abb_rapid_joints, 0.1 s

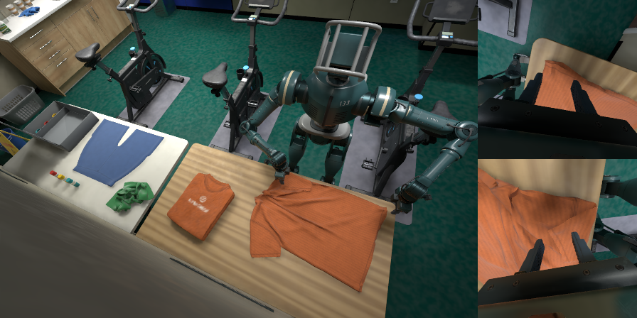R joints 39 35 -55 112 58 -96 -38, 384 -120 898, -2 15 -99, -99 -13 0, 51. L joints 75 86 -98 109 -99 69 -58, 348 439 913, 0 1 -100, 99 12 0, 53. Torso joints 470. Base. Camera 953 26 2079, -43 -32 -85, -41 90 -13
T_ROB_R: MoveAbsJ [38.6,35.3,-54.8,111.7,57.8,-96.3,-37.6], vmax, fine, tool0;
T_ROB_R: g_MoveTo 50.9;
T_ROB_L: MoveAbsJ [74.8,86.2,-97.7,109.4,-99.4,69.4,-58.1], vmax, fine, tool0;
T_ROB_L: g_MoveTo 53.0;
Set_torso [470.3];
Set_base [0.0,0.0,0.0];

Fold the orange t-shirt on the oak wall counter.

T_ROB_R: MoveAbsJ [39.9,31.4,-59.5,109.0,53.4,-97.5,-38.8], vmax, fine, tool0;
T_ROB_L: MoveAbsJ [71.8,85.3,-99.4,109.0,-101.6,65.1,-56.7], vmax, fine, tool0;
Set_base [-0.2,-0.1,0.0];
